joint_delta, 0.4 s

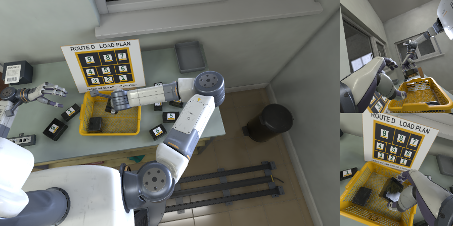R joints 85 42 -106 125 46 -64 115, 453 -59 169, -15 39 -91, 95 -18 -24, 61, tips 15 9 125, 24 84 125, 7 85 125, -10 43 56, -22 42 51. L joints 33 39 -35 68 145 -86 -79, 501 169 203, -27 -83 -49, -19 55 -82, 77, tips 15 -1 124, 23 -93 125, 6 -94 125, -10 -40 66, -22 -39 60. Torso joints 818. Base. Camera 46 -255 1052, 35 -6 -93, -15 -99 1

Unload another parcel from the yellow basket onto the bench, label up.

R465541560462523641540485t502526497i499486499m500485497r500500500l501500500 L409427633546495578549501t500500500m500500500r500500500l500500500 B500500500
